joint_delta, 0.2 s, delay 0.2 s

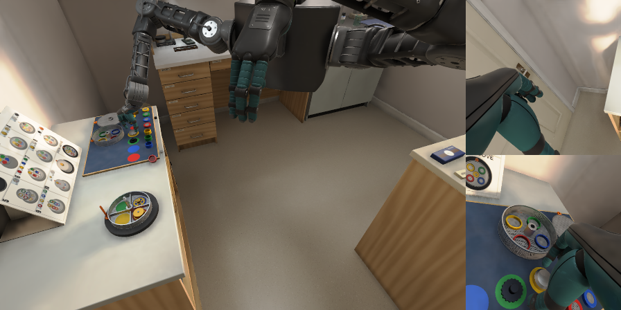R joints 39 108 -79 123 43 -71 131, 275 -609 927, 1 -1 -100, -3 -100 1, 29, tips 15 16 125, 15 77 125, 7 44 74, -10 40 66. L joints 113 34 -78 102 79 -96 66, 519 81 1338, 0 0 -100, -100 0 0, 96, tips 15 12 123, 21 -106 124, 4 -106 125, -13 -107 122. Torso joints 416. Base. Camera 872 220 1537, -66 -34 -67, -42 91 -4

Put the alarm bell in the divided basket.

R481535457477475580506499t499500500i500500500m500500500r500500500 L501499501498501499499500 T499 B500500500
